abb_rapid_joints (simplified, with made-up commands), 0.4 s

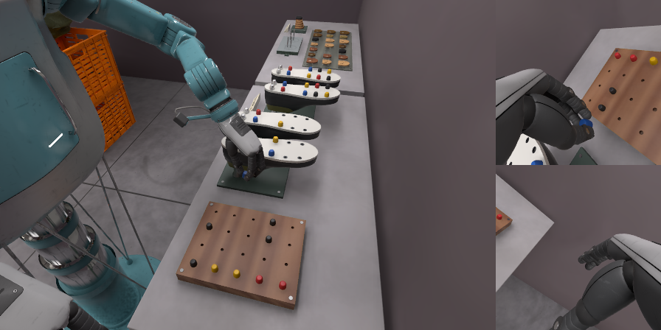R joints 29 34 -29 137 24 -107 46, 407 -197 240, 0 0 -100, 100 0 0, 96, tips 15 -12 123, 21 106 124, 4 106 125. L joints 34 52 -51 116 32 -63 41, 453 218 128, 1 0 -100, -96 27 -1, 7, tips 15 -36 124, 24 -59 126, 6 -59 125. Torso joints 402. Base. Camera 627 -218 586, -26 68 -68, 94 34 -1
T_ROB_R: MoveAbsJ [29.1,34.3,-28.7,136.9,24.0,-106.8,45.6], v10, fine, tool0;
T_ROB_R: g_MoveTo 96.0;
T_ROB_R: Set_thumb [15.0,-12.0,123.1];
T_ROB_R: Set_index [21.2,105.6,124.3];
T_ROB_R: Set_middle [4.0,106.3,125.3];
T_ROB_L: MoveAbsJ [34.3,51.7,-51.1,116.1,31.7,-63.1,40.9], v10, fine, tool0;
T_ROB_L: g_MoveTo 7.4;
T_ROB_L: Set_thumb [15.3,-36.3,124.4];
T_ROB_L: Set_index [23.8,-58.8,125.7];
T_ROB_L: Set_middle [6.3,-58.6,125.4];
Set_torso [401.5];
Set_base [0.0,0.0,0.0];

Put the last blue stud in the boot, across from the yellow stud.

T_ROB_L: MoveAbsJ [32.0,64.7,-44.0,115.7,40.6,-59.2,42.4], v300, fine, tool0;
T_ROB_L: g_MoveTo 0.0;
T_ROB_L: Set_thumb [16.1,-43.8,122.1];
T_ROB_L: Set_index [22.9,-55.0,124.6];
T_ROB_L: Set_middle [6.2,-55.1,123.9];
